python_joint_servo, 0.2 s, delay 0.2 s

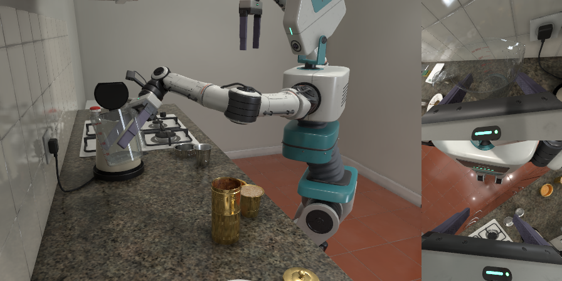R joints 160 -10 -112 47 -17 115 -120, 300 55 431, 0 0 -100, 0 100 0, 128. L joints 122 76 -114 94 -136 100 65, 454 679 190, 12 79 -60, 87 -37 -31, 115. Torso joints 349. Camera -182 1325 492, 43 -84 -32, -89 -46 0
right.servo_j([2.785, -0.172, -1.961, 0.819, -0.293, 2.010, -2.097])
right.gripper.move(0.128)
left.servo_j([2.136, 1.334, -1.985, 1.632, -2.370, 1.748, 1.142])
left.gripper.move(0.115)
torso.move(0.349)

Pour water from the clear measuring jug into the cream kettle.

right.servo_j([2.786, -0.170, -1.961, 0.821, -0.293, 2.009, -2.097])
left.servo_j([2.079, 1.458, -1.982, 1.647, -2.451, 1.696, 1.399])
left.gripper.move(0.105)
